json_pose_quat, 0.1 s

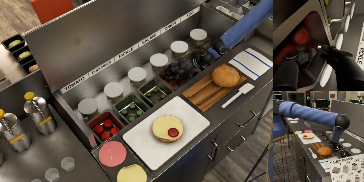R 740 -445 55, 76 25 -60, 57 19 80, 14, tips 0 -19 177, 15 18 178, -15 17 178. Base. Camera 379 702 1369, 30 -57 -77, -92 -39 -7
{"arm": {"position": [0.740, -0.445, 0.055], "rotation": [0.262, 0.522, 0.727, 0.361], "gripper": 0.014, "thumb": [0.000, -0.019, 0.177], "index": [0.015, 0.018, 0.178], "middle": [-0.015, 0.017, 0.178]}, "base": [0.000, 0.000, 0.000]}

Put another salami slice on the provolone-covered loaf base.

{"arm": {"position": [0.746, -0.444, 0.066], "rotation": [0.285, 0.509, 0.710, 0.393]}}
